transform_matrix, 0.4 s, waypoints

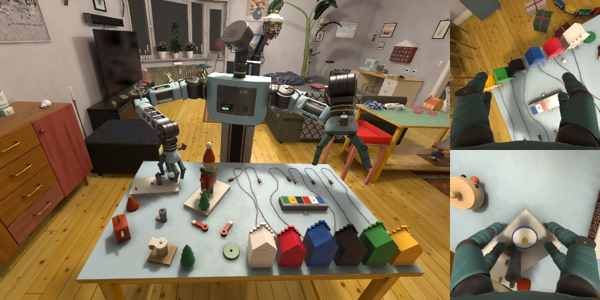R 427 -221 47, 1 0 -100, 39 92 0, 69, tips 19 -43 131, 19 42 131, -19 42 131, -19 -42 131. L 550 384 304, 46 12 -88, -20 -95 -24, 112, tips 19 66 131, 19 -66 131, -19 -66 131, -19 66 131. Base. Camera 1108 142 607, -86 -16 -49, -21 98 5
right matrix: -0.919 0.393 0.011 0.427 0.393 0.919 -0.003 -0.221 -0.011 0.001 -1.000 0.047; gripper: 0.069; thumb: 0.019 -0.043 0.131; index: 0.019 0.042 0.131; middle: -0.019 0.042 0.131; ring: -0.019 -0.042 0.131
left matrix: 0.868 -0.200 0.455 0.550 -0.283 -0.951 0.122 0.384 0.408 -0.235 -0.882 0.304; gripper: 0.112; thumb: 0.019 0.066 0.131; index: 0.019 -0.066 0.131; middle: -0.019 -0.066 0.131; ring: -0.019 0.066 0.131
base: 0.000 0.000 0.000

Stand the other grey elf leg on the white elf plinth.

right matrix: -0.919 0.394 0.008 0.427 0.394 0.919 -0.002 -0.221 -0.008 0.001 -1.000 0.065; gripper: 0.067; thumb: 0.018 -0.042 0.131; index: 0.019 0.041 0.131; ring: -0.019 -0.041 0.131
left matrix: 0.865 -0.202 0.458 0.550 -0.285 -0.951 0.118 0.385 0.412 -0.233 -0.881 0.303
